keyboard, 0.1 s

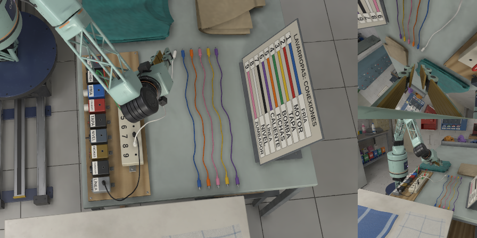R 4 1523 784, 20 59 78, -88 45 -12, 20. Base. Camera 1686, 4 94 34, 100 -4 0

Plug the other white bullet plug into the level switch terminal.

> d4 f8 w7 i2 e2 j3 x1
